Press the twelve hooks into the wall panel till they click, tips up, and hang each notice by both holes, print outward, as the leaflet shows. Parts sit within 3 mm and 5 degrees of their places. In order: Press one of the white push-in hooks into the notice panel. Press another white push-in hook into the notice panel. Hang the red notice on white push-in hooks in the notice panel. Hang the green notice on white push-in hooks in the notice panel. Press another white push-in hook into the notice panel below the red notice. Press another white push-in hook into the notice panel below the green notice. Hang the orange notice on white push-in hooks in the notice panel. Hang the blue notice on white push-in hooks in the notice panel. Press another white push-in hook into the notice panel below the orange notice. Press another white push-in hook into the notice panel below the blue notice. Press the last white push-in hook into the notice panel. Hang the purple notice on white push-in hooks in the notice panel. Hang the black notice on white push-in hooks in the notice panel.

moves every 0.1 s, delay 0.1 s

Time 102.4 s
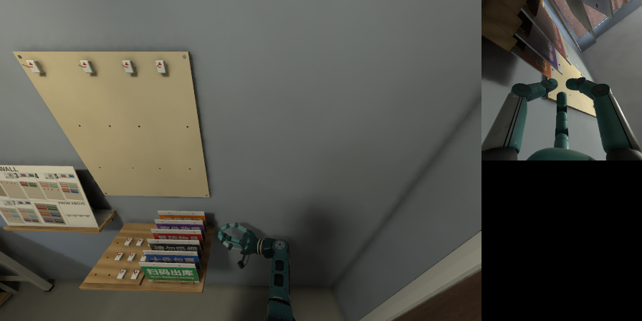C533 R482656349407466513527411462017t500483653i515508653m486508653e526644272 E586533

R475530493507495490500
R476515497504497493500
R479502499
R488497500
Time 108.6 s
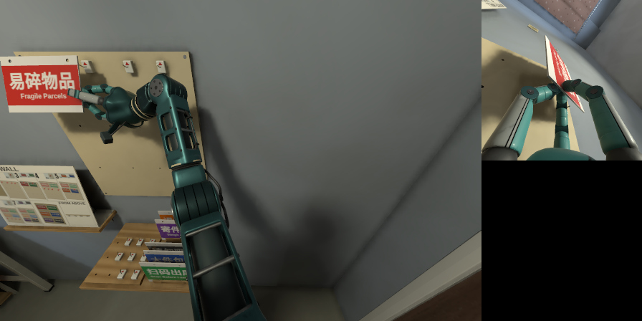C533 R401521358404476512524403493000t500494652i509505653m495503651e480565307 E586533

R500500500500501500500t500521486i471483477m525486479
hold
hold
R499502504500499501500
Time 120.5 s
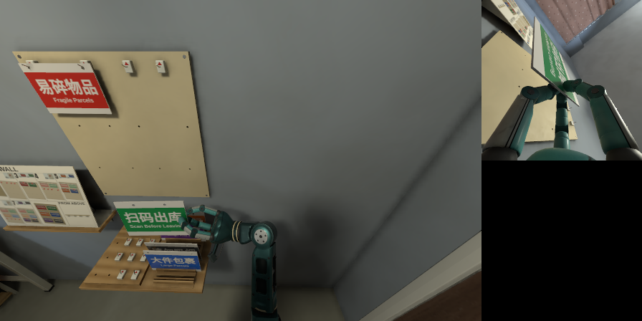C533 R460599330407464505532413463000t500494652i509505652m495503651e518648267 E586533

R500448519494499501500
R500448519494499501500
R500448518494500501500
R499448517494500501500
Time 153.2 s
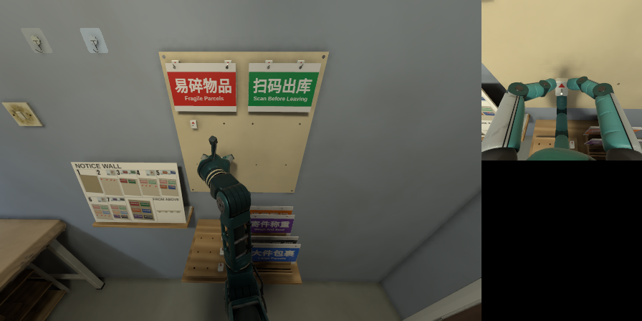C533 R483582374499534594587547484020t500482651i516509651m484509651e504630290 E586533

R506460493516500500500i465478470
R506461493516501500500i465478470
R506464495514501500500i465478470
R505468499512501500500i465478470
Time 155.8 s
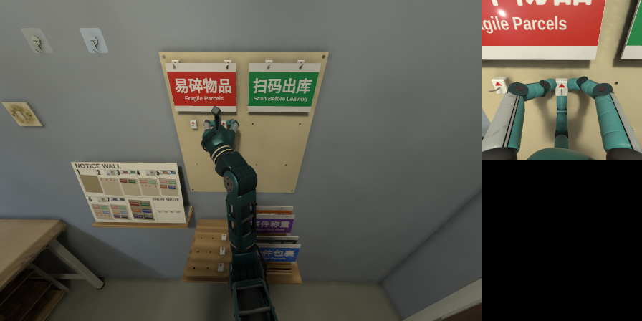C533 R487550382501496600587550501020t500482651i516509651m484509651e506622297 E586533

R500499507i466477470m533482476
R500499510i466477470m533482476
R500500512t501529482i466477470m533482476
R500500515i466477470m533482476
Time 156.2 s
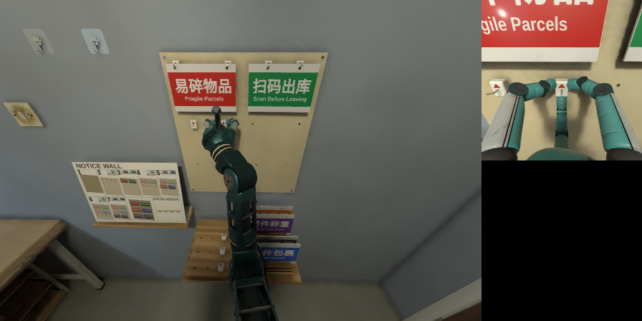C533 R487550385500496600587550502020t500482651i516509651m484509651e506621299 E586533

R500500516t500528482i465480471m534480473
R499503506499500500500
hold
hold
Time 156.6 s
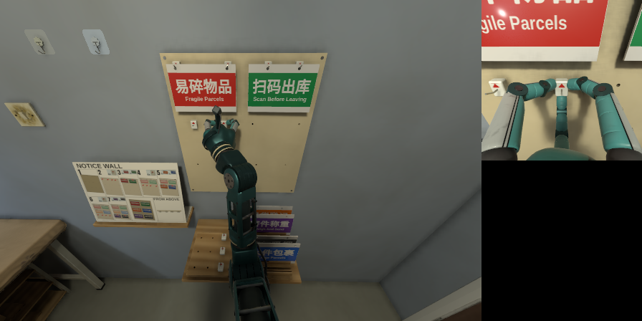C533 R487550385500496600587550502020t500482651i516509651m484509650e506621300 E586533

hold
hold
hold
R499503505
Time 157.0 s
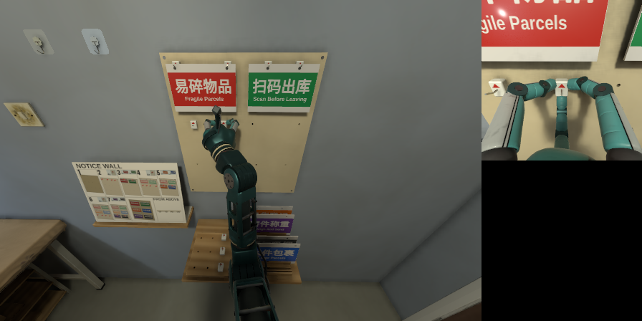C533 R487550385500496600586550502020t500482651i516509651m484509650e506621299 E586533

R500503504
R500502503
R500502502
R500502501
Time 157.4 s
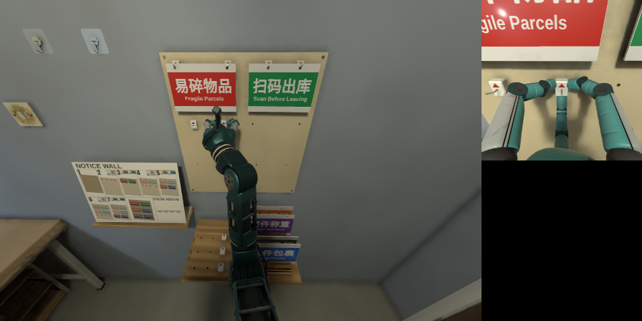C533 R487550384500496600587550502020t500482651i516509651m484509650e506621298 E586533

R500502498
R500502497
R499502497500500500500
hold
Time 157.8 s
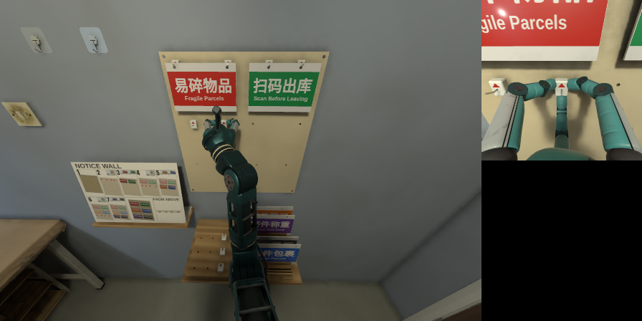C533 R487550383500496600587550502020t500481651i516509651m484509650e506621298 E586533

hold
Rt500515492i480489488m519489489
Rt500501500i499500500m501500500
Rt500499500i501500500m499500500
Rt500499500i501500500m499501500
Rt500499499i500500499m498501499
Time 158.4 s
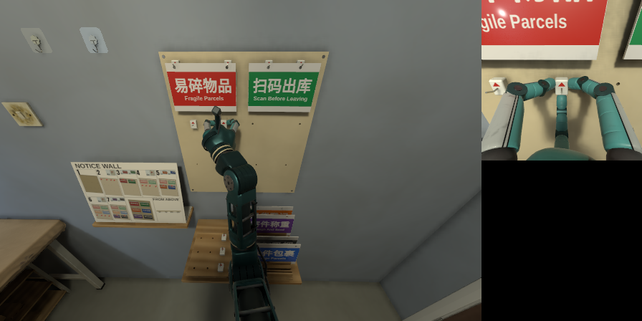C533 R487551383500496600587550502024t500479652i518510652m483510651e506622298 E586533

R500500499t500498499i501500499m497501500
Rt500497500i502501499
Rt500498500
hold
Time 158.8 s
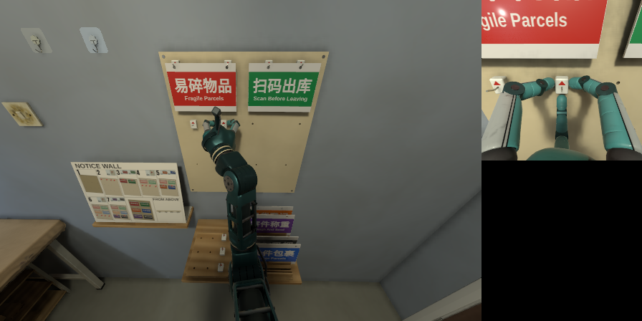C533 R487551383500496600587550502029t500477651i520511651m481511651e506622297 E586533

Rt500498501i502501501m497501501
R500500496i503501501m497502501
R500500489t500497501m497502501
R500501481m497501501
R500502475499500500500
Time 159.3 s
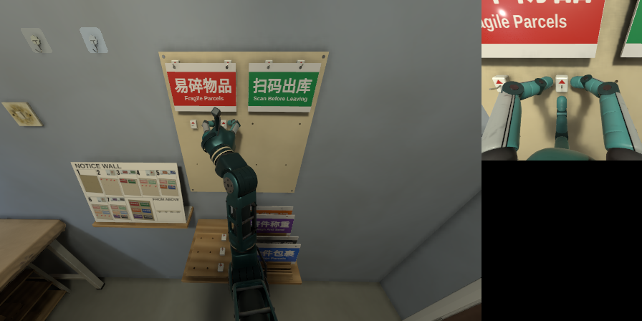C533 R487551380500496600587550502034t500474652i522513652m478512651e506622297 E586533

R499509476496500500500
R499521481491499500500
R499530486488499500500
R499532488487500500500
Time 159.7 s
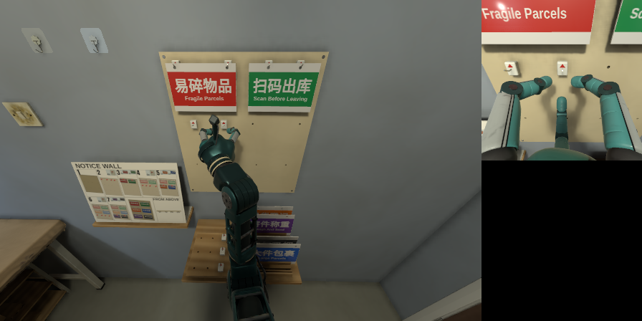C533 R487556371499503600587550499037t500473652i523513652m477513652e506626294 E586533

R498532489487500500500
R498532490487499500500
R498533490486499500500
R499533490486500501500
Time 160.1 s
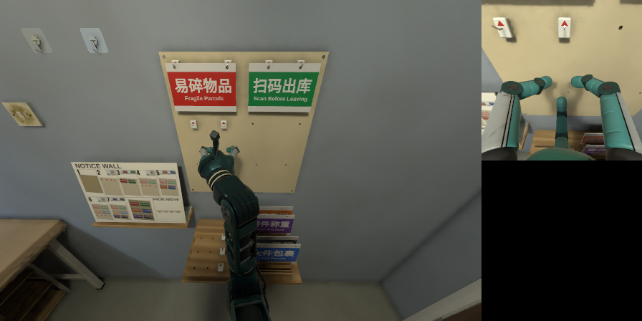C533 R486571366499522598587549490037t500473652i523513652m477513652e505630290 E586533

R498533491486500501500
R498533491486500500500
R498533490486500500500
R499532490486499500500
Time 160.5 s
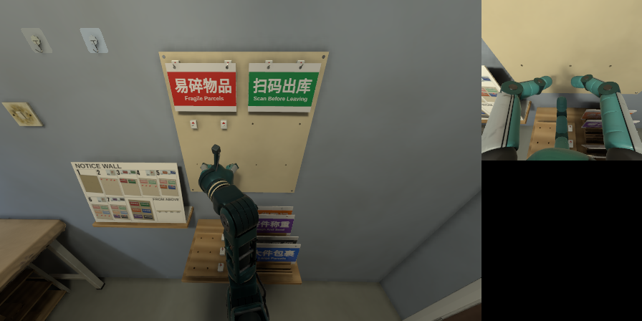C533 R485586361498542591586546480037t500473652i523513652m477513652e505633287 E586533

R499532490486499500500
R499533490486500500500
R498532490486500500500
R497532489486500500500
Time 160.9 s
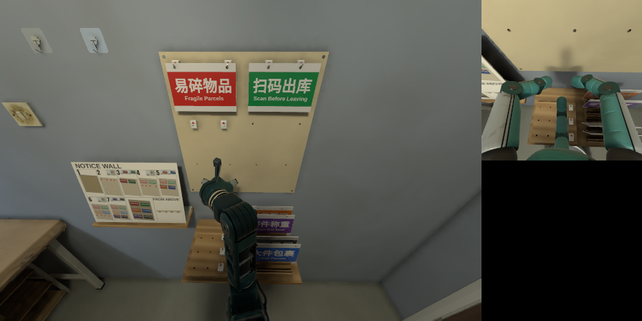C533 R485599357498557582587542473037t500473652i523513652m477513652e506636284 E586533

R497532489486500500500
R498532489486500500500
R498531489486500500500
R498531488486500500500
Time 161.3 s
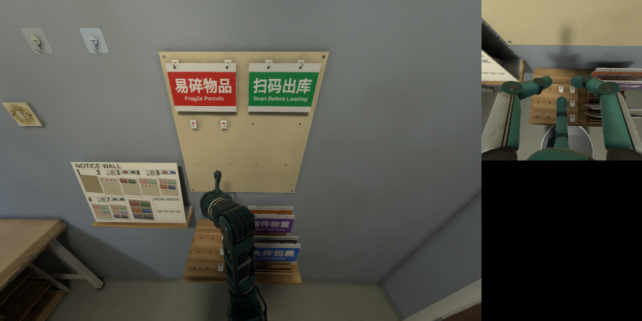C533 R484616351498575566587534464037t500473652i523513652m477513652e506639280 E586533

R498532488486500500500
R498531488486500500500
R498530487486500500500
R498531487486500500500
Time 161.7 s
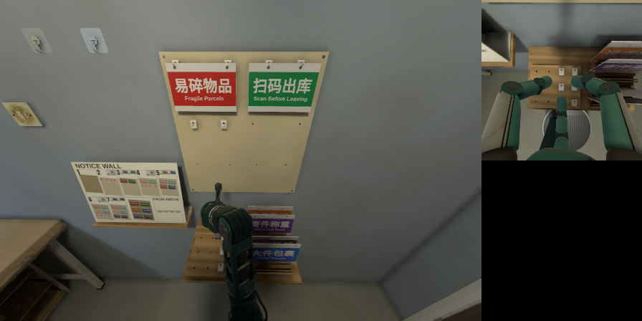C533 R483628346498586551587527458037t500473652i523513652m477513652e506641277 E586533

R498531487486500500500
R499532487486500499500
R499532487487500499500
R498531486487501500500
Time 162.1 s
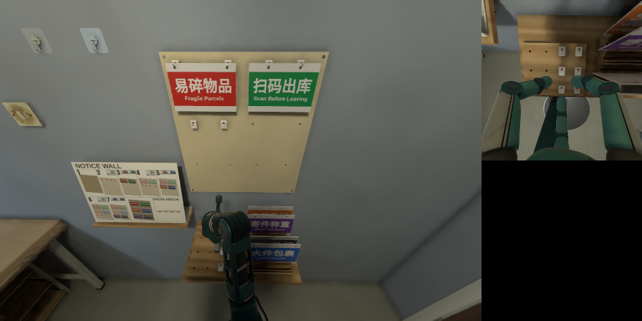C533 R483642340499595532587517453037t500473652i523513652m477513652e507643274 E586533

R498532486487501500500
R498533486487500500500
R499534488488500500500
R499534491491501500500
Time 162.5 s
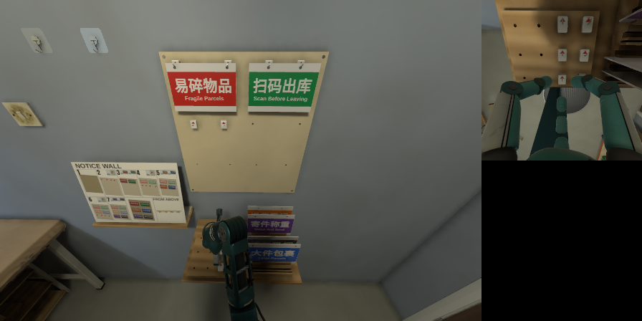C533 R482659332500600509587505450037t500473652i523513652m477513652e508646270 E586533

R500531493494500500500
R500525496
R500517499
hold
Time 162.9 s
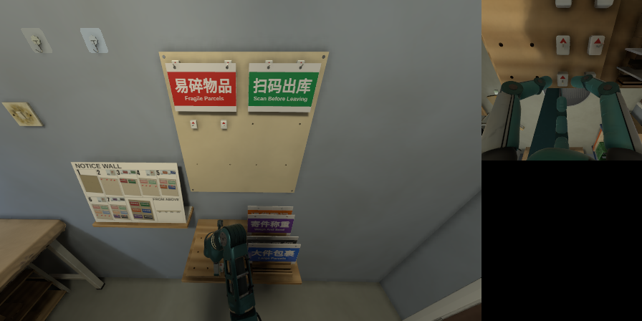C533 R482671329500600499587500450037t500473652i523513652m477513652e509648265 E586533

hold
hold
hold
R502505499500501500500
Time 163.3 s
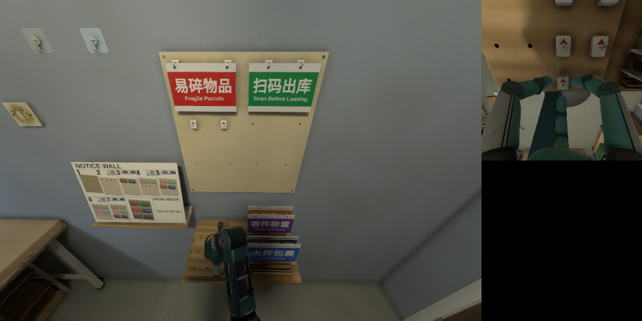C533 R482674329500600500587500450037t500473652i523513652m477513652e509648264 E586533

R503510499
R502511499
R500509500
R500506500
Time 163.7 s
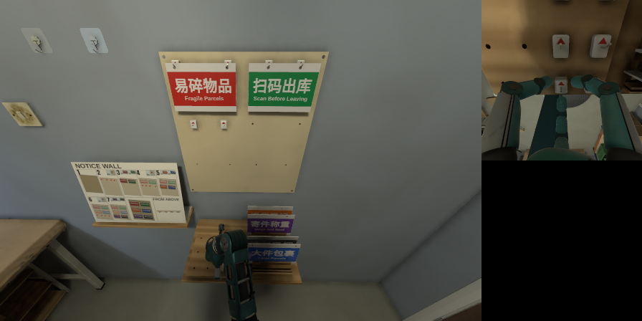C533 R482678329500600500586500449037t500473652i523513652m477513652e509649262 E586533

hold
hold
R500500500t500502500i499499500m502499500
Rt500504500i497498500m504498500
Rt500504500
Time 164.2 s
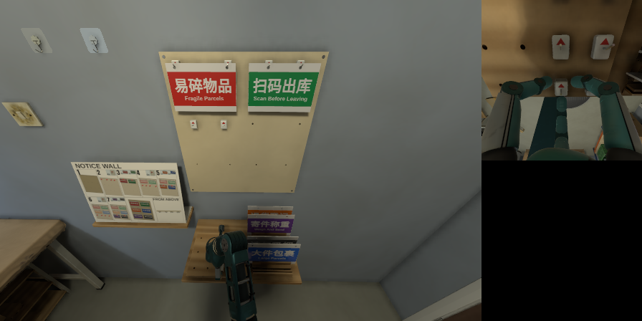C533 R482679329500600500586500449035t500474652i522513652m478513652e509650262 E586533

Rt500504500i497498500m504498500
Rt500504500i497498500m504498500
Rt500504500i497498500m504498500
Rt500499500i497498500m499500500
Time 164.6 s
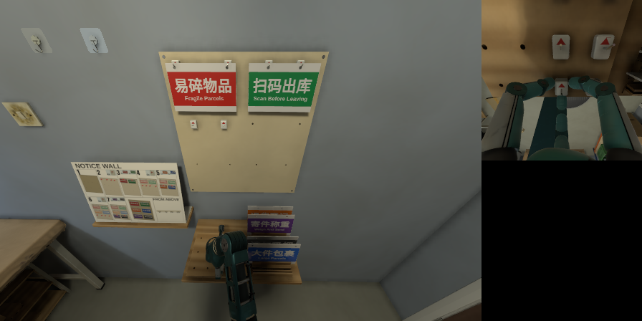C533 R482679329500600500586500449026t500479653i519511652m481511653e509650262 E586533

Rt500501500i499500500m502499499
Rt500513494i485491492m517490491
Rt500523488i474485483m528484482
R500499500t500523488i473485482m528484482
R500493501
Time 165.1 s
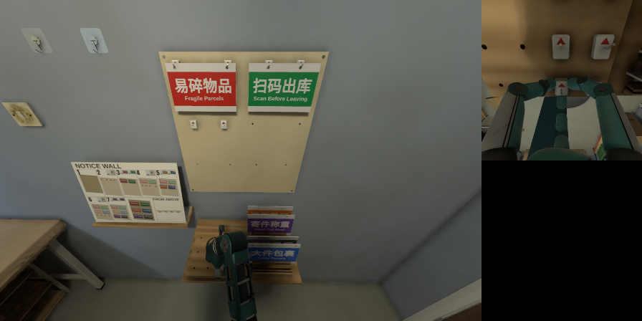C533 R482679329500600500586500449022t500481652i516509652m483510652e509650262 E586533

R500485501m526485483
R500474502502500500500t500523488i473484481m527484481
R502464504503500500500t500522488i474485482m526485482
R505460508507500500500t500521489m525485483
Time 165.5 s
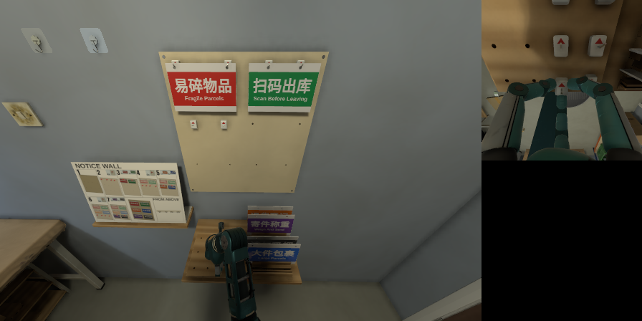C533 R482672329500600501586501449021t500481651i516509651m484509651e509649264 E586533

R508459512512500500500i475485483
R510460514514500501500t500523487i473484481m527484481
R511462514515500501500t500521489i475485483m525485483
R510463514515499500500
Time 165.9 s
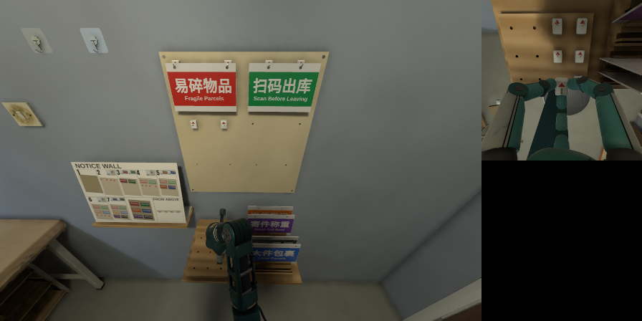C533 R485655334499599517586509450021t500481651i516509651m484509651e509646270 E586533

R510464514515500500500
R510465514515500500500
R510464513515500500500
R511465513515500500500
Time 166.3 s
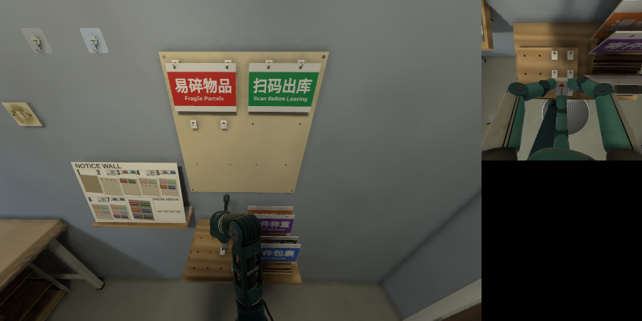C533 R490638341498592539586521454021t500481651i516509651m484509651e511644274 E586533

R511465513516500500500
R510465512516500500500
R510464511515500500500
R510464511515500500500
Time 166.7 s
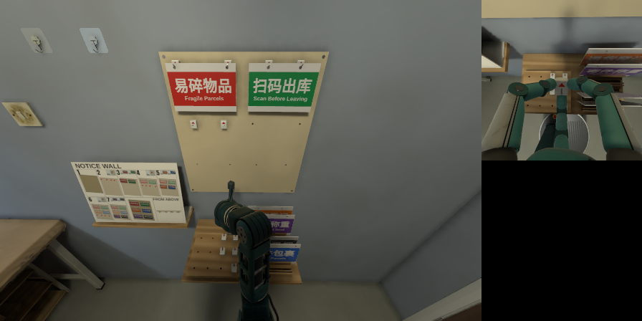C533 R494622347498580560586532460021t500481651i516509651m484509651e513641278 E586533

R510464511516500499500
R510464511516500500500
R511464511515500500500
R510463510515500500500
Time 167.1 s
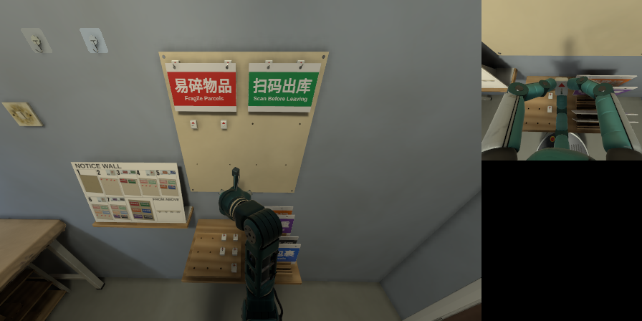C533 R499606353498564577586540469021t500481651i516509651m484509651e515638282 E586533

R510463509516500499500
R510463509516500499500i475484482
R510463509515501500500
R510463509515501500500
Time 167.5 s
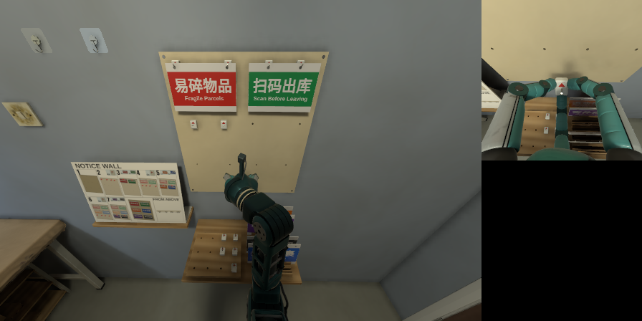C533 R503589358498545589587546479021t500481651i516509651m484509651e519635286 E586533

R510463509516501500500
R510462510516501500500i475484483m525485484
R510462510515500499500i475484483m525485484
R510462510515500499500i475484483m525485484
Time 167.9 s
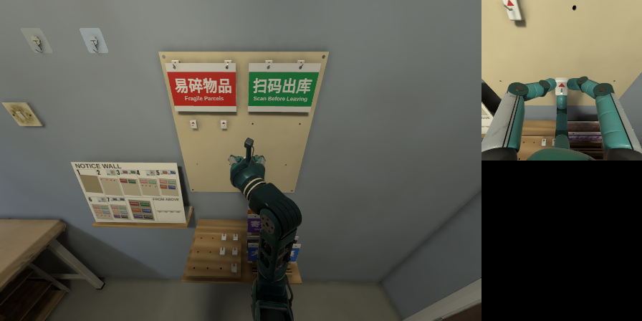C533 R507572362499523597586550489021t500481651i516509651m484509651e522632289 E586533

R510463511515501500500i475484483m525485484
R508467514513501500500i475484483m525485484
R507473515511501500500t500524486i472482479m528483480
R504485515507500500500t500523487i473483480m527483481
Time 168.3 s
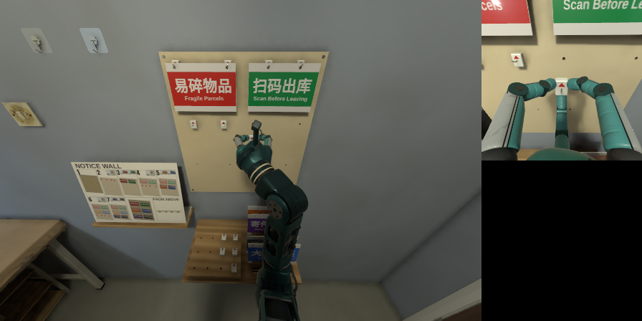C533 R511555368500502600586550499021t500481651i516509651m484509651e524627293 E586533

R502496513t500524486i472482479m528483480
R500499507t500521489i475484483m524485484
Ri475484483m524485484
Ri475484482m524485484
